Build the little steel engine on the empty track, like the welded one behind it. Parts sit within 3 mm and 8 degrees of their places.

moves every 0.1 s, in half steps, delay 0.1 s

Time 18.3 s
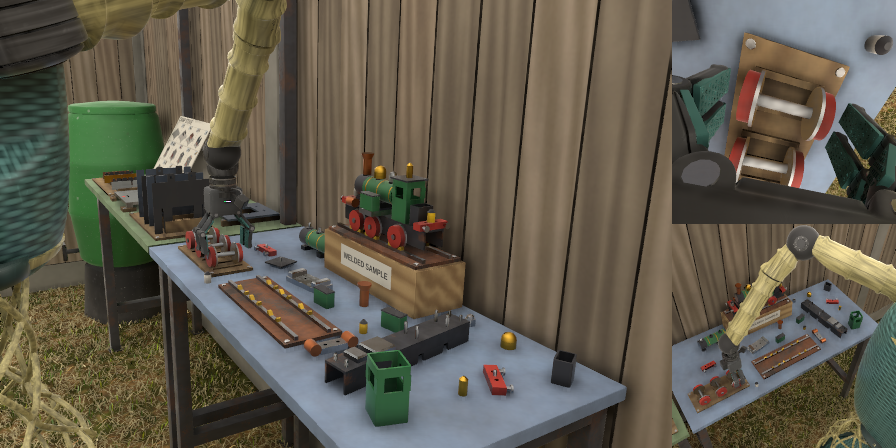C515 R435606592500600500414500449098e469456523

R499500499500500500471
hold
hold
hold
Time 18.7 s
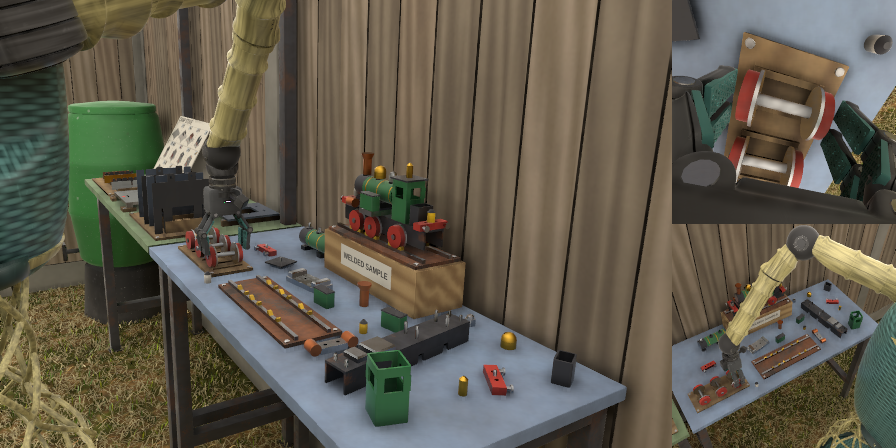C515 R435606592500600500414500449080e469456523

hold
hold
R501488501
R501478499
R506468489e508472489
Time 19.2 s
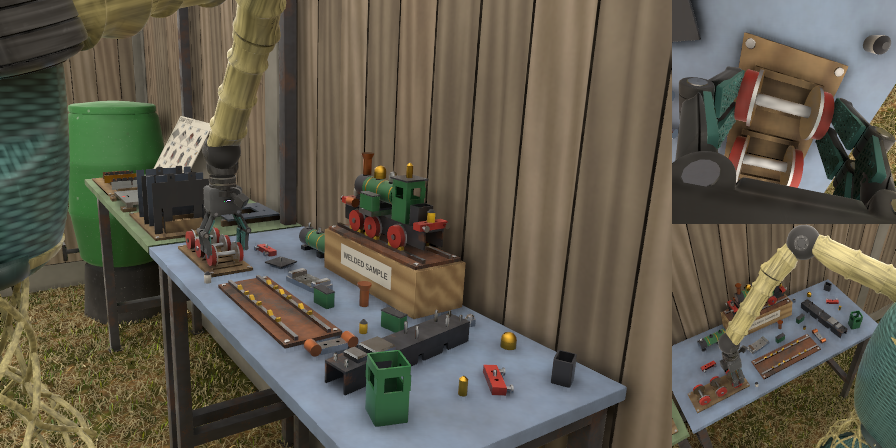C515 R435604592500600500414500449080e470455523

R514462474e518464481
R528468452e527456473
R543478430e532452467
R550486417e535454464
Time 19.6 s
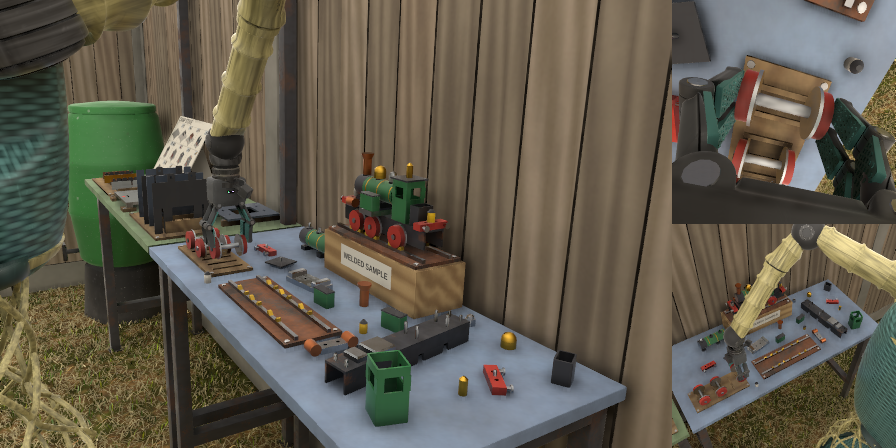C515 R441599582500600500414500449080e474445517

R553488412e532456464
R551494410499500499500e528458466
R554496410e528462466
R554496410e525464466
